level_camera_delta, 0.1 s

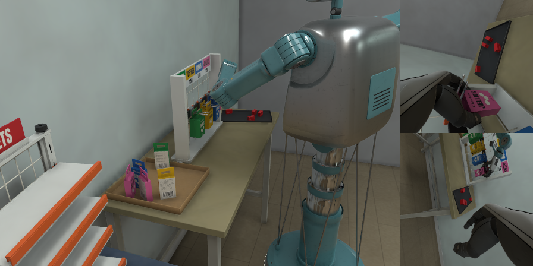R 618 551 1771, -6 85 52, -100 -4 -5, 24, tips 15 20 124, 15 74 126, 6 43 74. L 74 527 1642, -47 86 18, -35 0 -94, 54, tips 16 -11 125, 24 -80 126, 6 -81 125. Base. Camera 703, -1 40 91, 100 4 0

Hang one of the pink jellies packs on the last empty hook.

Rt501500500i500500500m500500500 L500500500500500500486t500496500i500502500m500502499
